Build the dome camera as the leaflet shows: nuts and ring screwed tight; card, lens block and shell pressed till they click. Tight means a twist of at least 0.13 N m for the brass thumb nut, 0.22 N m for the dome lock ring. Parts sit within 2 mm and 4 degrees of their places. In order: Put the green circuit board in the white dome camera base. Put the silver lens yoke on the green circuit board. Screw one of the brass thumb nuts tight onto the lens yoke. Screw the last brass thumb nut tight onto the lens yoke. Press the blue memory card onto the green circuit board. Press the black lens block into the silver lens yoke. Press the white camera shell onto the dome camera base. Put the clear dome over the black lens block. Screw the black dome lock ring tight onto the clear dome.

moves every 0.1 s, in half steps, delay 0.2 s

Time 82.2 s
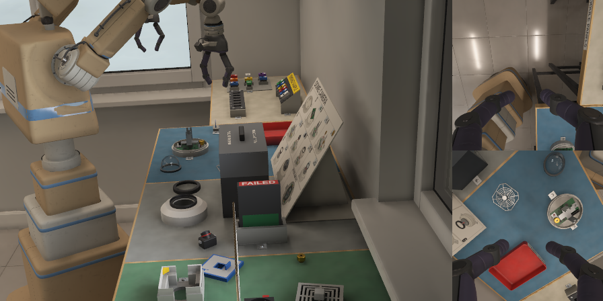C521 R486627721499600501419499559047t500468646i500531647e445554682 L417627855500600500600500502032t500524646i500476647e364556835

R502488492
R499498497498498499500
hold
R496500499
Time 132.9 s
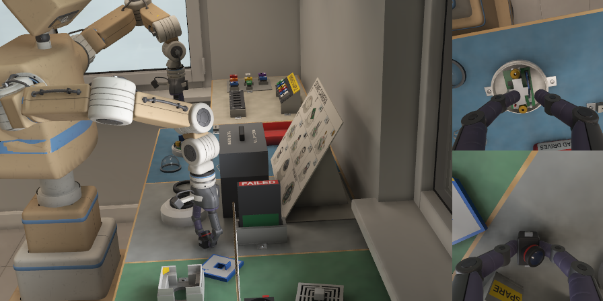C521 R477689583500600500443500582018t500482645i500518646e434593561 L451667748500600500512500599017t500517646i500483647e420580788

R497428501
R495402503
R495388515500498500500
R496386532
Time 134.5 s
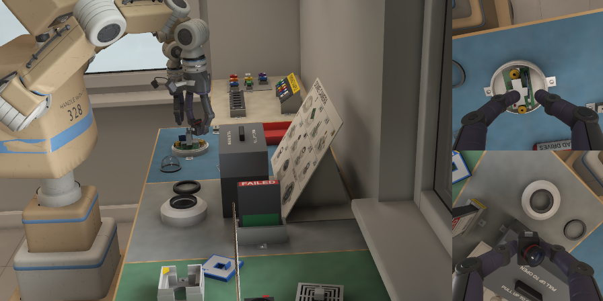C521 R475631625500600499439501579018t500482645i500518646e426556595 L451667748500600500512500599017t500517646i500483647e420579788

hold
hold
hold
hold
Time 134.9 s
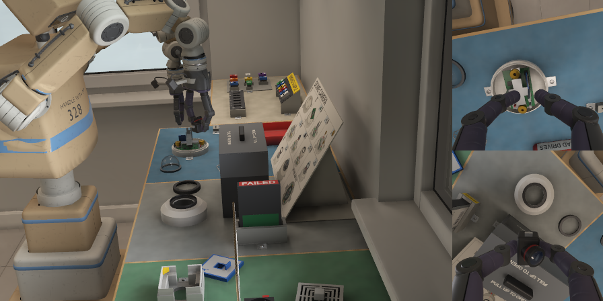C521 R475632629500600500439500579018t500482645i500518646e427556599 L451667748500600500512500599017t500517646i500483647e420579788

hold
R495498496
hold
R497498497
hold
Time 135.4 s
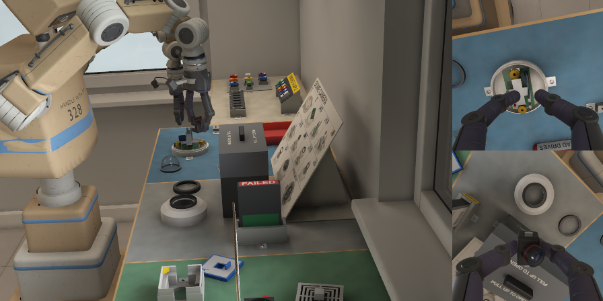C521 R475632629500600500439500579018t500482645i500518646e427556598 L451667748500600500512500599017t500517646i500483647e420579788

hold
B500502501
B498508503
B497518506
B495528510
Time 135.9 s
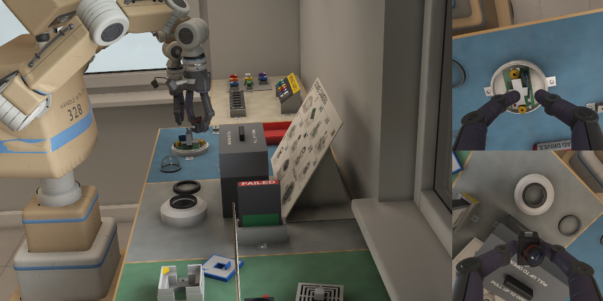C521 R475632629500600500439500579018t500482645i500518646e427556599 L451667748500600500511500599017t500517646i500483647e420579788

B493537514
B491545517
B490551519
B488557521
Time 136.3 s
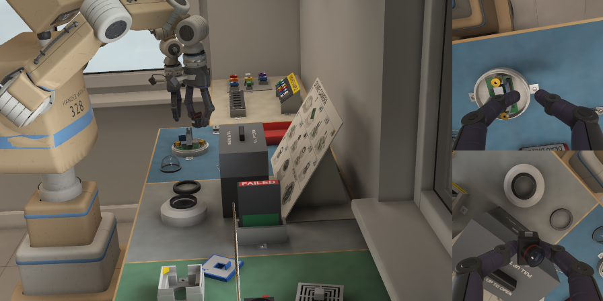C521 R474632642500600500436500577018t500482645i500518646e427556611 L447667761500600501509499600017t500517646i500483647e415579800

B487562523
B487564524
B487564525
B487565525
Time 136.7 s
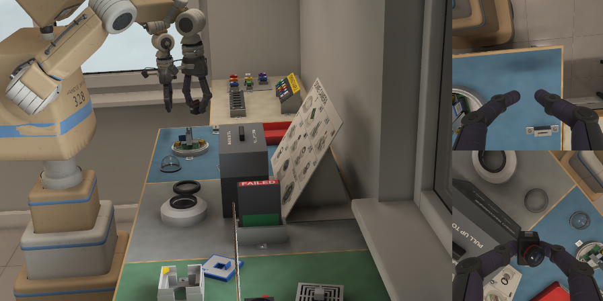C521 R471632672500600500432500573018t500482645i500518646e426556638 L437667789500600501503499600017t500517646i500483647e403579826

B487563524
B488561522
B489555520
B490549518
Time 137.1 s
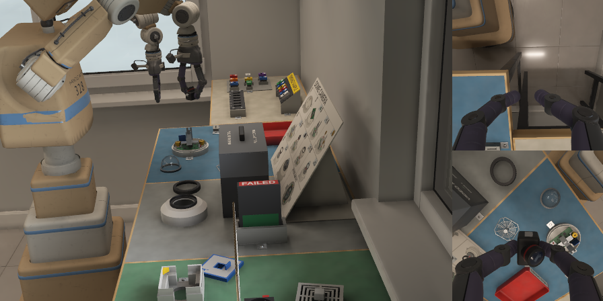C521 R466632707500600500427500568018t500482645i500518646e423556669 L423667821500600500496500600017t500517646i500483647e387579855

B492542516
B494532513
B496523509
B497514505
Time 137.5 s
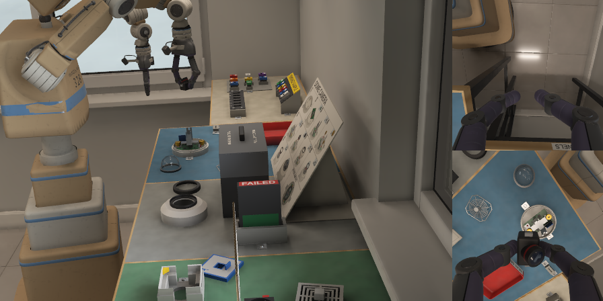C521 R459632733500600500424500564018t500482645i500518646e419556692 L411667844500600500491500600017t500517646i500483647e373579876

hold
hold
hold
hold
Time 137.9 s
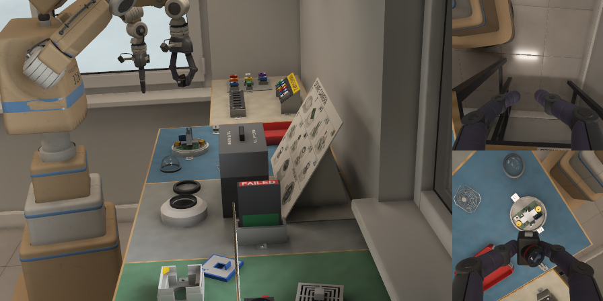C521 R457632741500600500422500563018t500482645i500518646e417556700 L407667852500600500489500599017t500517646i500483647e368579883

hold
R497518501500472500500
R499542502500440500500
R499570502500416500500
